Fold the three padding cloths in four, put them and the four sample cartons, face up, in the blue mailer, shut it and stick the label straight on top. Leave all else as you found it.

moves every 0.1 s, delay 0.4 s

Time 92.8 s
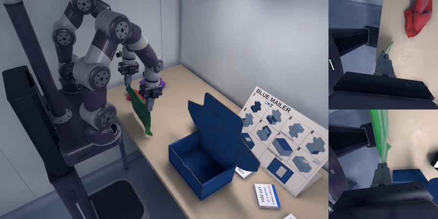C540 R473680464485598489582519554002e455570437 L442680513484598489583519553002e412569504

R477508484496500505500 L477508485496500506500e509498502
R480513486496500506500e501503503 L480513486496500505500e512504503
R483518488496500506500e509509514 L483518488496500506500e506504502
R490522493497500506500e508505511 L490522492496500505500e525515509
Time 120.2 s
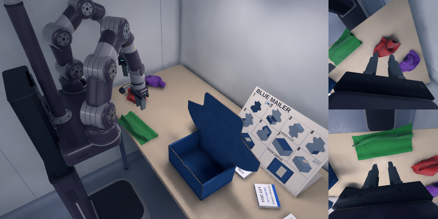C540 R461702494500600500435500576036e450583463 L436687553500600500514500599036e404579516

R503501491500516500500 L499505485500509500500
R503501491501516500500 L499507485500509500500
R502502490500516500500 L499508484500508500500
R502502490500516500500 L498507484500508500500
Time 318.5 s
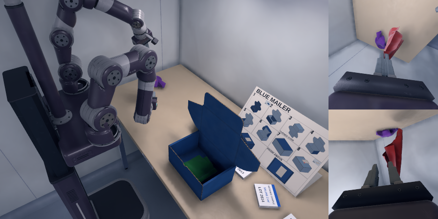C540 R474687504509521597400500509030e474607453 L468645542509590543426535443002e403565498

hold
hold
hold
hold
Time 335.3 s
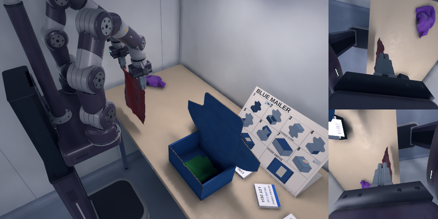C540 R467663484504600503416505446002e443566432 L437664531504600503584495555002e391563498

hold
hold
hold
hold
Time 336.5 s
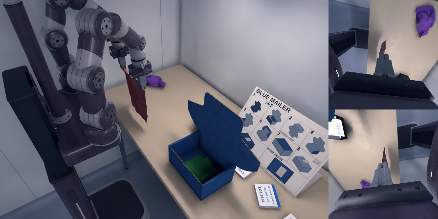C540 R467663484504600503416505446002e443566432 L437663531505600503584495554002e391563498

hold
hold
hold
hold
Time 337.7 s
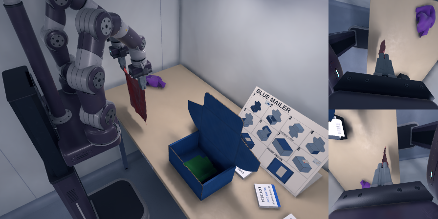C540 R467663484504600503416505446002e443566432 L437663531505600503584495554002e391563498

hold
hold
hold
hold
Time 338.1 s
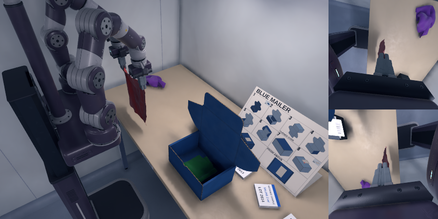C540 R467663484504600503416505446002e443566432 L437663531505600503584495554002e391563498

R493500494499500502500 L493500495499500502500
R485500488498500504500 L484500489497500504500
R476502483496500506500e498500496 L476502483496500506500e495495496
R469505478494500508500 L470504480495500508500
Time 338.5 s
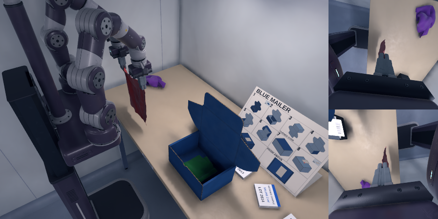C540 R467663484504600503416505446002e443566432 L437663531505600503584495554002e391563498

R467508476494500509500 L467508478493500510500
R469512478493500510500 L468511479493501511500
R472518480493500510500 L471517481493501510500
R476524483494500510500e505501521 L476524484494500509500e506503505
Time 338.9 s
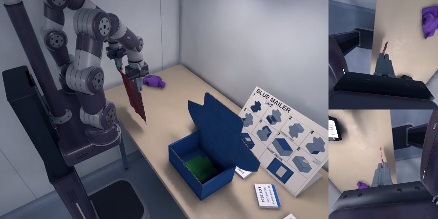C540 R461664480498600500416499446002e441565429 L431664527499600499584501554002e389562496

R484530488495500508500e505500516 L484529488495500508500e525508520
R490534493495500507500 L491533493496500507500e535510528
R497536497496500506500e515517539 L496535497497500505500e534519527
R500537499497500505500e517517541 L499536499497500504500e533522525
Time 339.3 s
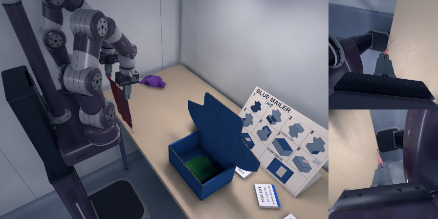C540 R447670471485598491417482447002e440566430 L416670518485598490583518552002e389562497

R500537500498500504500 L500536500498500503500e535525527
R501537500498500503500 L501536501498500503500e536527528
R503536501499501503500 L503535502498500503500
R506535503499501503500 L506534503499500502500
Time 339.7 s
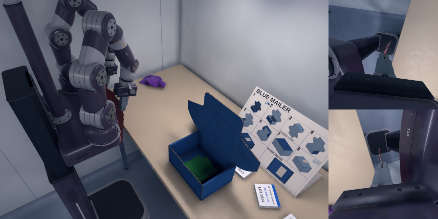C540 R442684468475595483420470448002e445571443 L411685515474595484580531551002e403568507

R511533507499500502500 L511532506499500501500
R516530510 L516530510500500501500
R520526513500500501500 L520526513500500501500
R523522515 L524522515
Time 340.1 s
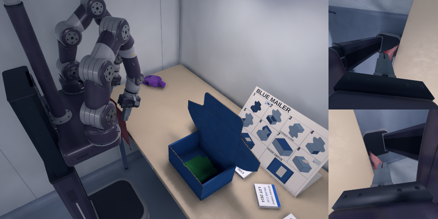C540 R443701468469593480422463450002e452583458 L412701516468593480578538549002e419580519

R526519517501500499500 L526518516
R528516519501500498500 L528514518501500498500
R529512520501500498500 L529511519
R530508520501500498500 L530509520502500498500
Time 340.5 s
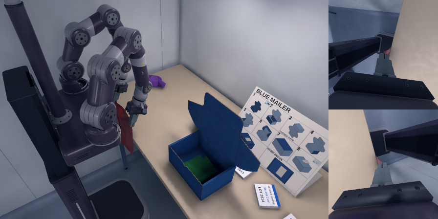C540 R450715473466591478423459450002e461596467 L419715520465591478577541549002e430594526

R531505520502500497500 L531505520502500497500
R532502521503500496500 L532502520503500496500
R532500522504500494500 L532500521504500495500
R532498521504500493500 L532499521504500494500
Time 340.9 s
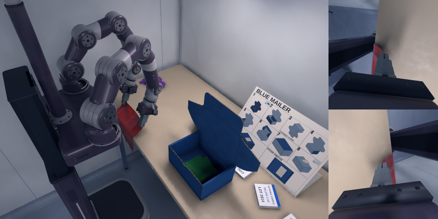C540 R462722481467592479423460450002e468606471 L432722528466592479578540549002e436603530

R532498522505500493500 L532498521504500493500
R532498522505500494500 L531498521504500493500
R532497522505500493500 L532498522505500493500
R532497522505500492500 L532498521505500493500
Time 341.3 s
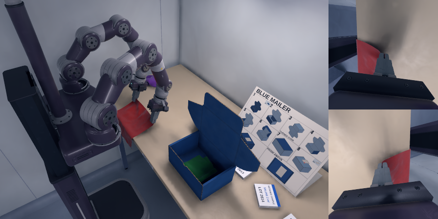C540 R475724489470594481421465449002e473610471 L445724536470594482579535550002e439607531

R533496522505500492500 L533496521505500492500
R533494522506500492500 L532495521506500492500
R532493521506500492500 L532494521506499492500
R531493521506500491500 L531494520506500491500
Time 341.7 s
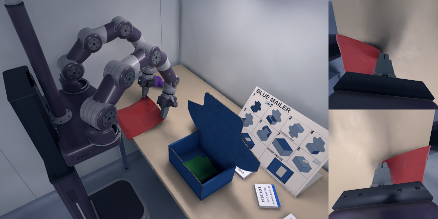C540 R491723500481597488418477447002e477613472 L461723547481597488582523552002e441609532

R525494517505500493500 L525494516505500493500
R518495512504500495500 L518495511503500495500
R509497506 L509497506
R503497502501500498500
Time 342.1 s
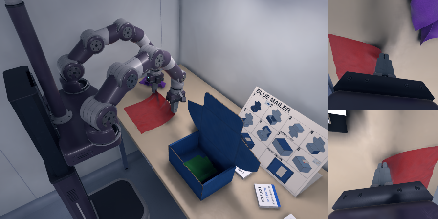C540 R506721509492600495416490446002e480617472 L476721556492600495584510554002e443612533

hold
hold
hold
L500499499
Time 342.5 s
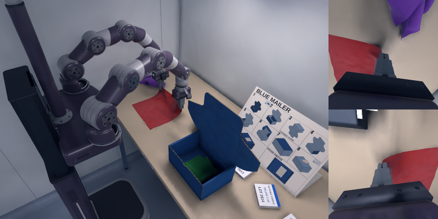C540 R515720515499600500416499446002e481619472 L485720562499600499585501553002e444614534

R498498498 L499498499501500499500
R495495496501500499500 L497495497502500498500
R490492493502500498500 L494491496502499497500
R484489489503500498500 L490488494502499497500
R480487487504500497500 L487487491503500496500
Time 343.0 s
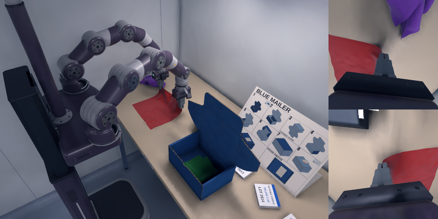C540 R515720515500600500416500446002e481619472 L485720562499600499584501554002e444614534

R479489485505500497500 L485489490504500495500
R478492484505500497500 L483492489504500495500
R478495485505500496500 L481495488504500495500
R479497486506500496500 L480497487505500494500
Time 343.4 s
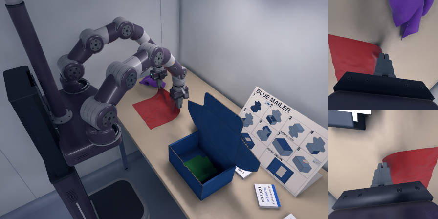C540 R512718513502600503416503446002e478612471 L483717561503600502584497554002e441608532

R479498486507500497500 L479498486505500494500
R479498485507500497500 L478498486504500495500
R480501486507500496500 L479500486504500495500
R481504487506500497500e493495500 L481503487505500494500
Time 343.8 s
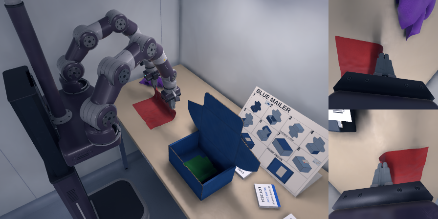C540 R501714507509599511417513447002e472601466 L475713556512599508583486554002e436599529

R482507488506500497500 L482507488505500494500
R482510488506500497500 L482510489505500495500
R485510490506500497500 L484511490504500495500
R487509491506500498500 L488510489503500495500
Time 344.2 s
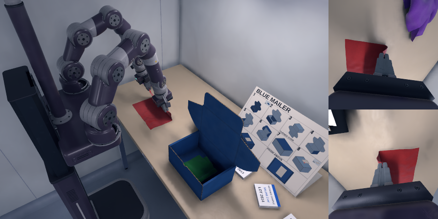C540 R492713501514596522418524449002e467596463 L465713551521597515581474552002e431594526

R488509491505500498500 L489510489503500495500
R488512491506499497500 L487512491504500495500
R486516490507499497500 L485515491505500495500
R485517490507500498500 L484518491505500495500
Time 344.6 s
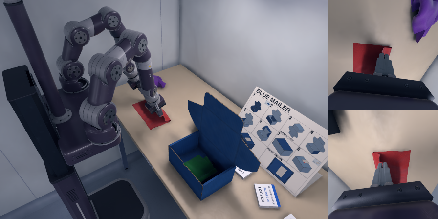C540 R485718497519593530419532451002e464597464 L458718546529593521579464550002e430596526

R485517489506500499500 L485518490505500495500
R487515490504500499500 L487515490
R490511492502500500500 L490512492
R494506495 L494507495
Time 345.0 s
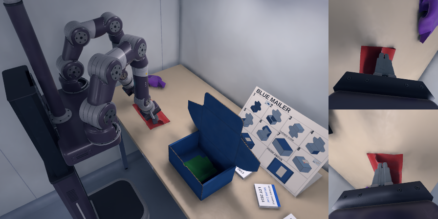C540 R480722493522590537421539453002e463603466 L453723543535590525576457548002e431603527

L497502498500500499500
L499499499
hold
hold
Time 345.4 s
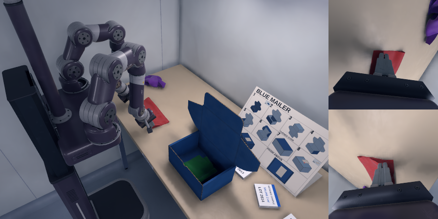C540 R474730489524587544421544457002e462612468 L447731539540587530573450546002e433613528

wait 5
L500500500
hold
L500499499
hold
hold
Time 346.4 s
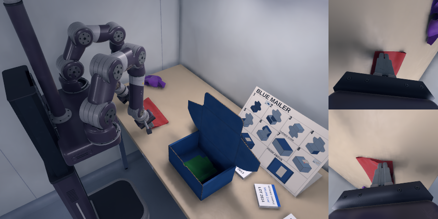C540 R473731489523587544421543456002e462612469 L446731539541586530573450546002e432614528

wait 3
R496499497 L498499498
R494499494 L496498497
R495499495
hold
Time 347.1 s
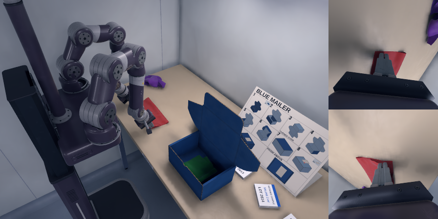C540 R473731489523587544421543456002e462612469 L446732539541586530573450546002e432614528

hold
hold
R500499499500500500511 L500499499500500500511
hold
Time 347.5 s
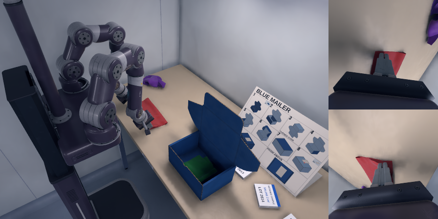C540 R471731488523587544421543456002e461612469 L445731538541586530573450546002e432614528

hold
hold
hold
hold
